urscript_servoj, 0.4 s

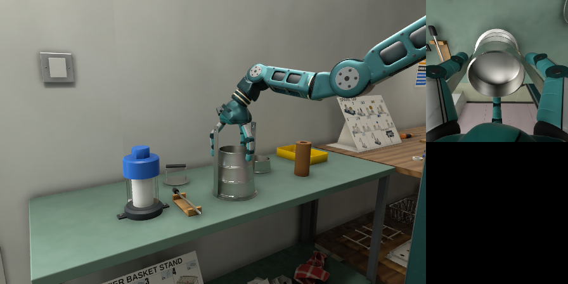R joints 96 50 48 29 -70 133, 69 -603 135, 1 0 -100, -62 78 -1, 115, tips 0 -66 153, 56 32 153, -58 34 153. Torso joints 768. Base. Camera 831 -138 363, -79 -57 -22, -59 81 0
servoj([1.6734, 0.8776, 0.8409, 0.5047, -1.2167, 2.3155])
rq_move(56)
set_thumb([0.000, -0.066, 0.153])
set_index([0.056, 0.032, 0.153])
set_middle([-0.058, 0.034, 0.153])
set_torso([0.768])
set_base([0.000, 0.000, 0.0000])

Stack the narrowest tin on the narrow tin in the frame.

servoj([1.6735, 0.8798, 0.8695, 0.4996, -1.2436, 2.3311])
rq_move(53)
set_thumb([0.000, -0.068, 0.153])
set_index([0.057, 0.034, 0.153])
set_middle([-0.057, 0.034, 0.153])
set_base([0.000, 0.000, 0.0004])
